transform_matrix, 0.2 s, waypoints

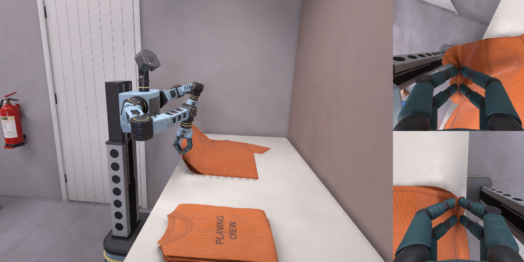R 329 -202 116, -14 -1 -99, -99 -4 14, 0, tips 18 -9 128, 19 7 128, -19 8 128, -19 -8 128. L 264 275 205, -29 -1 -96, 88 38 -28, 1, tips 19 10 128, 19 -8 128, -19 -8 129, -19 8 128. Base. Camera 602 -1429 544, -15 96 -24, 99 16 1
right matrix: 0.038 -0.989 -0.143 0.329 -0.999 -0.038 -0.005 -0.202 0.000 0.143 -0.990 0.116; gripper: 0.000; thumb: 0.018 -0.009 0.128; index: 0.019 0.007 0.128; middle: -0.019 0.008 0.128; ring: -0.019 -0.008 0.128
left matrix: -0.363 0.884 -0.294 0.264 0.927 0.376 -0.014 0.275 0.099 -0.278 -0.956 0.205; gripper: 0.001; thumb: 0.019 0.010 0.128; index: 0.019 -0.008 0.128; middle: -0.019 -0.008 0.129; ring: -0.019 0.008 0.128
base: 0.000 0.000 0.000

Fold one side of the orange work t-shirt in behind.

right matrix: 0.038 -0.986 -0.160 0.328 -0.999 -0.037 -0.011 -0.202 0.005 0.160 -0.987 0.108; thumb: 0.018 0.012 0.115; index: 0.019 -0.025 0.104; middle: -0.019 -0.024 0.105; ring: -0.019 0.024 0.104
left matrix: -0.338 0.892 -0.301 0.266 0.937 0.350 -0.017 0.276 0.090 -0.287 -0.954 0.200; gripper: 0.000; thumb: 0.018 -0.012 0.115; index: 0.019 0.025 0.104; middle: -0.019 0.026 0.103; ring: -0.019 -0.026 0.104
